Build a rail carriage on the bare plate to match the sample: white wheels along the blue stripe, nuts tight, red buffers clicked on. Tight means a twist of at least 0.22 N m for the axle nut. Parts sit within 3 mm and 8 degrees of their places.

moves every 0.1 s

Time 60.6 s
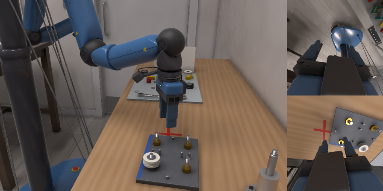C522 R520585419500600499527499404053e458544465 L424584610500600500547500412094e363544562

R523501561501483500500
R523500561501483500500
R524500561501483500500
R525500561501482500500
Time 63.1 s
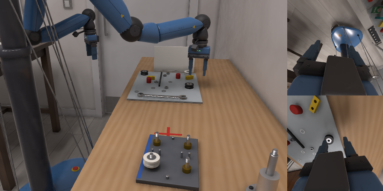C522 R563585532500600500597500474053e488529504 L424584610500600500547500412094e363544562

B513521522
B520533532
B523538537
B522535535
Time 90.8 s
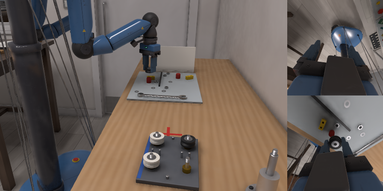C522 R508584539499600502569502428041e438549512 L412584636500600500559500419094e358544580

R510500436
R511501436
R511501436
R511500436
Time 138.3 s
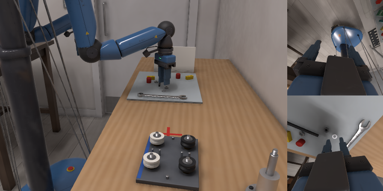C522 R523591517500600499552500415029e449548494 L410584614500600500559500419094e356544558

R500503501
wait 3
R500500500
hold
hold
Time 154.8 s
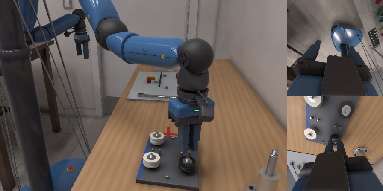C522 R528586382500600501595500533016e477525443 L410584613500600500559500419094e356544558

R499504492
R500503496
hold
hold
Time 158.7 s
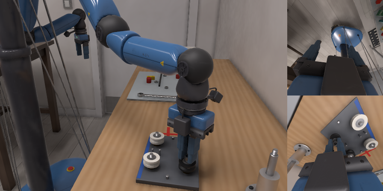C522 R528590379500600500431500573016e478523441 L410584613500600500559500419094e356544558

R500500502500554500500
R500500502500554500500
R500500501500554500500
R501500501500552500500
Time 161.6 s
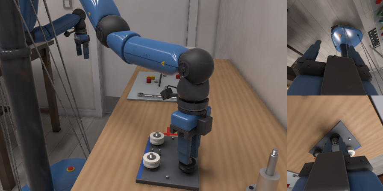C522 R528590379500600500431500427026e478523441 L410584613500600500559500419094e356544558

R500500500500442500500
R500500500500443500500
R500499500500443500500
R500499500500442500500
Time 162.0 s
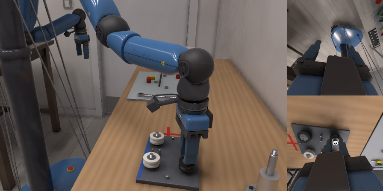C522 R528590379500600500524500403026e478523441 L410584613500600500559500419094e356544558

R500500500500442500500
R500500500500443500500
R500500500500444500500
R500500500500449500500
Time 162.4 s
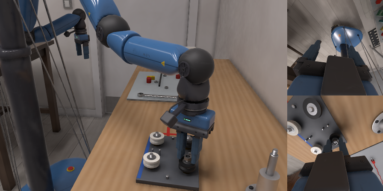C522 R528590379500600500590500456026e478523441 L410584613500600500559500419094e356544558

R500500500500457500474
R499500500500475500500
R499499500500492499500
hold
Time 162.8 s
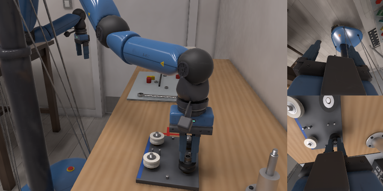C522 R528590379500600500599500486016e478523441 L410584613500600500559500419094e356544558

R500499501500500500500
hold
hold
R500499500500525500500
R500499500500550500500
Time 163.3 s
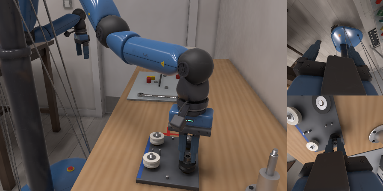C522 R528590379500600500592500461016e478523441 L410584613500600500559500419094e356544558

R500499500500557500500
R500499500500557500500
R500499501500557500500
R500499501500558500500
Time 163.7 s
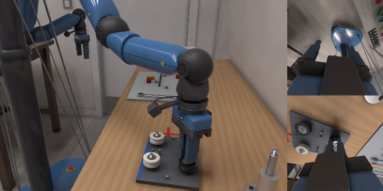C522 R528590379500600500527500404016e478523441 L410584613500600500559500419094e356544558

R500499501501558500500
R500499501501557500500
R500499501500557500500
R500499501500558500500
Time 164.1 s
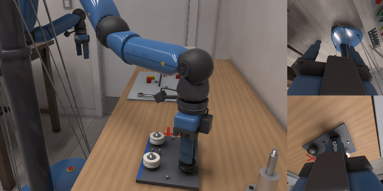C522 R528590379500600500443500418016e478523441 L410584613500600500559500419094e356544558

R500499501501558500500
R500499501501557500500
R500499501500557500500
R500499501500558500500
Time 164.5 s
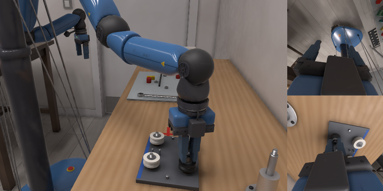C522 R528590379500600500402500482016e478523441 L410584613500600500559500419094e356544558

R500500501500558500500
R500500501500558500500
R500500501500557499500
R500500501500557499500
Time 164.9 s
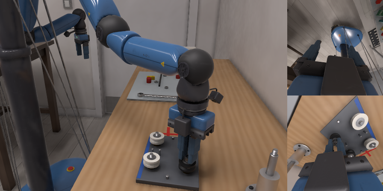C522 R528591379500600500432500573016e478523441 L410584613500600500559500419094e356544558

R500500501500558500500
R500500501500558500500
R500500501500557500500
R500500501500556500500
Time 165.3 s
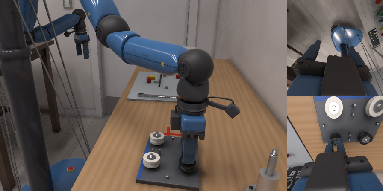C522 R528591379500600500503500600016e478523441 L410584613500600500559500419094e356544558

R500499501500552500500
R500499501500543500510
R500499501500525500500
R500499501500508500500
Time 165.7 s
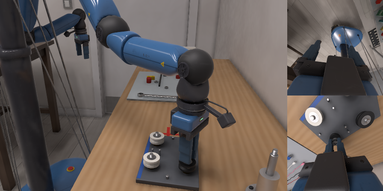C522 R528591379500600500562500579016e478523441 L410584613500600500559500419094e356544558

hold
hold
R500500500
hold
hold
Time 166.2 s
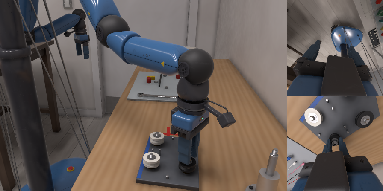C522 R528591380500600500561500579026e478523441 L410584614500600500559500419094e356544558

hold
hold
R500499500500475500500
R500499500500451500500
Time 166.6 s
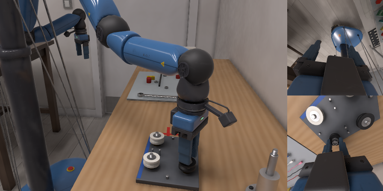C522 R528590379500600500548500588026e478523441 L410584613500600500559500419094e356544558

R500500500500444500500
R500500500500442500500
R500500500500442500500
R500500500500443500500
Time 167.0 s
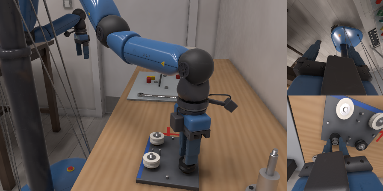C522 R528590379500600500463500593026e478523441 L410584613500600500559500419094e356544558

R499500500500443500500
R499499500500442500500
R500499500500442500500
R500500500500442500500
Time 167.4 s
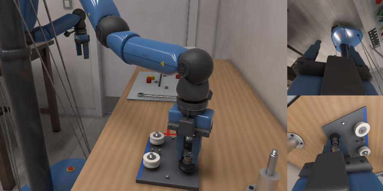C522 R528590379500600500404500529026e478523441 L410584613500600500559500419094e356544558

R500500500500443500500
R500500500500443500500
R500500500500443500500
R500500500500443500500
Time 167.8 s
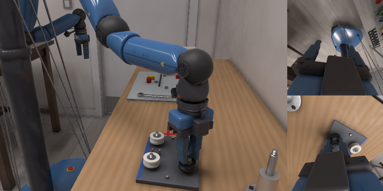C522 R528591379500600500417500444026e478523441 L410584613500600500559500419094e356544558

R500499500500442500500
R500499500500442500500
R500500500500442500500
R500500500500442500500
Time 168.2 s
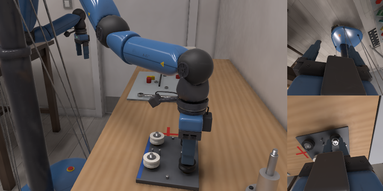C522 R528591379500600500492500400026e478523441 L410584613500600500559500419094e356544558

R500499500500443500500
R500499500500443500500
R500500500499442500500
R500500500499443500500
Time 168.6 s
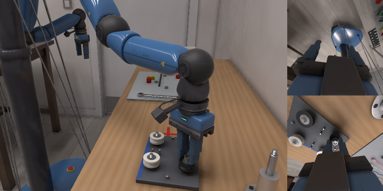C522 R528590379500600500572500431026e478523441 L410584613500600500559500419094e356544558

R499500501500449500500
R500500500500457500474
R500500500500475500500
hold
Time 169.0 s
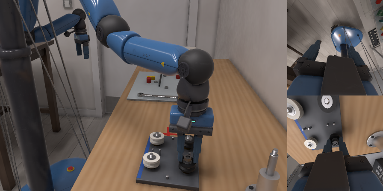C522 R528591379500600500599500486022e478523441 L410584613500600500559500419094e356544558

hold
hold
hold
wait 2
R500500500500524500500
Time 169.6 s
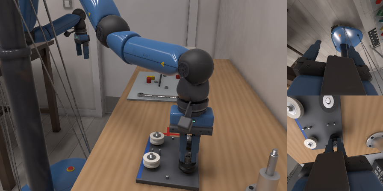C522 R528591379500600500599500486016e478523441 L410584613500600500559500419094e356544558

R500500500500549500500
R500500500500557500500
R500500500500557500500
R500500500500558500500
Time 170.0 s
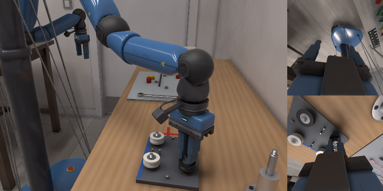C522 R528591379500600500566500425016e478523441 L410584613500600500559500419094e356544558

R500500500500558500500
R499500500500558500500
R499500501500558500500
R499500501500557500500
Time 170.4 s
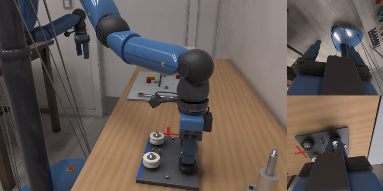C522 R528591379500600500472500404016e478523441 L410584613500600500559500419094e356544558

R499500501500557500500
R499500501500558500500
R500500501501558500500
R500500501501557500500
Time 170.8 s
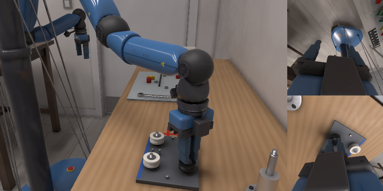C522 R528591379500600500413500451016e478523441 L410584613500600500559500419094e356544558

R500500501500557500500
R500500501500558500500
R500500501500558500500
R500500501500557500500
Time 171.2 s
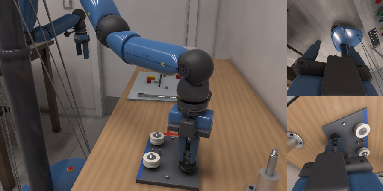C522 R528591379500600500407500537016e478523441 L410584613500600500559500419094e356544558

R500500501500557500500
R500500501500558500500
R500500501500558500500
R501500501500558500500
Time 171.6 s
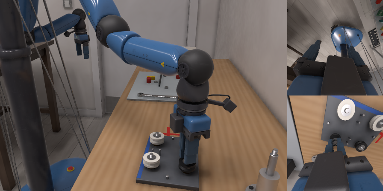C522 R528591379500600500481500598016e478523441 L410584613500600500559500419094e356544558

R501500501500557500500
R501500501500551500500
R501500500500542500510
R501500500500525500500
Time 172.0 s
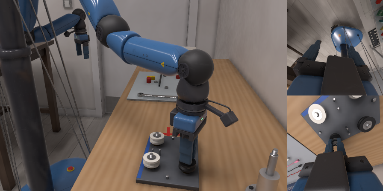C522 R528591379500600500555500583016e478523441 L410584613500600500559500419094e356544558

hold
hold
hold
R500499500
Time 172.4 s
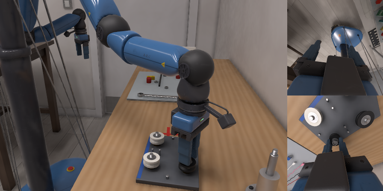C522 R529591379500600500561500579026e479523441 L410584613500600500559500419094e356544558

hold
hold
hold
R500500500500476500500
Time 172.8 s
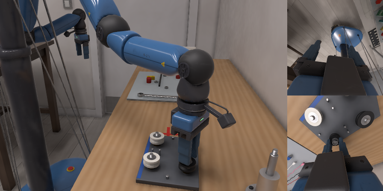C522 R528591379500600500561500579026e478523441 L410584613500600500559500419094e356544558

R500500500500451500500
R500500500500443499500
R500500500500442499500
R499499500500443500500
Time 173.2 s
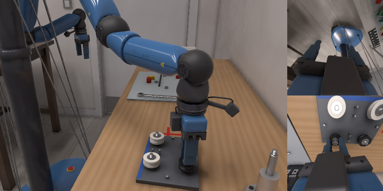C522 R528591379500600500484500599026e478523441 L410584613500600500559500419094e356544558

R499499500500443500500
R500500500500442500500
R500500500500442500500
R500500500500443500500
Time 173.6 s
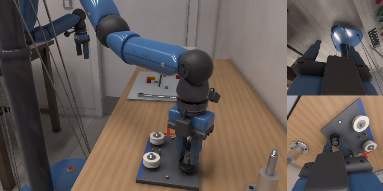C522 R528591379500600500413500550026e478523441 L410584613500600500559500419094e356544558

R500500500500443500500
R500499500500442500500
R500499500500442500500
R500500500500443500500
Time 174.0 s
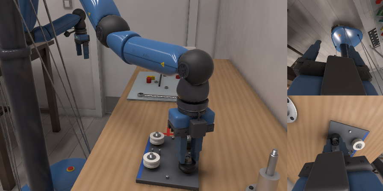C522 R528591379500600500407500464026e478523441 L410584613500600500559500419094e356544558

R500500500500443500500
R500499500500442500500
R500499500500442500500
R500500500500443500500
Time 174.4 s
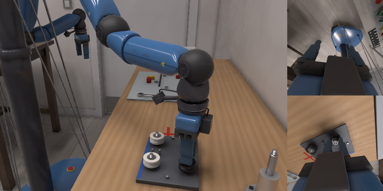C522 R528591379500600500470500405026e478523441 L410584613500600500559500419094e356544558

R500500500500443500500
R500500500500442500500
R500500500500442500500
R500500500500443499500
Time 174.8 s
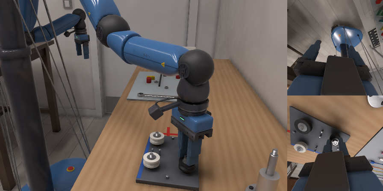C522 R528591379500600500555500416026e478523441 L410584613500600500559500419094e356544558

R500499500500444499500
R499499500500449500500
R499500501500457500474
R500500500500475500500
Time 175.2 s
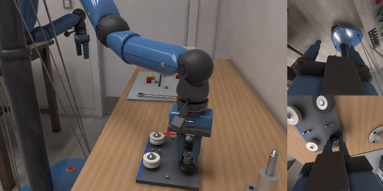C522 R528591379500600501598500479026e478523441 L410584613500600500559500419094e356544558

R500500500500492500500
hold
hold
hold
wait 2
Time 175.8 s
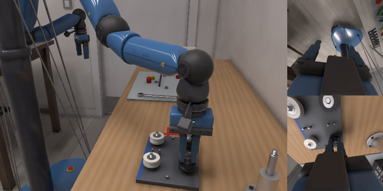C522 R528591379500600500599500486016e478523441 L410584613500600500559500419094e356544558

R500500500500524500500
R500500500500549500500
R500500500500557500500
R500500500500558500500
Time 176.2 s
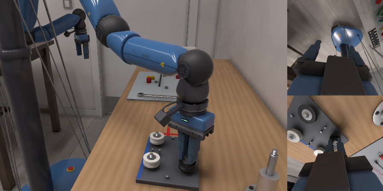C522 R528591379500600500566500425016e478523441 L410584613500600500559500419094e356544558

R500500500500558500500
R500500501500557500500
R500500501500557500500
R500500501500558501500
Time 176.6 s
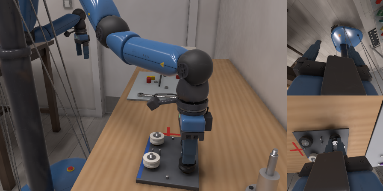C522 R528591379500600500494500400016e478523441 L410584613500600500559500419094e356544558

R500500501501557500500
R500500501501557500500
R500500501500558500500
R500500501500558500500
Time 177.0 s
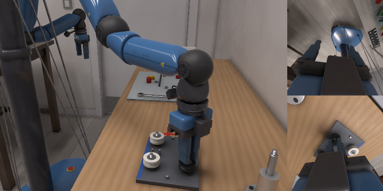C522 R528591379500600500413500451016e478523441 L410584613500600500559500419094e356544558

R500500501501558500500
R500500501501557500500
R500500501500557500500
R500500501500558500500
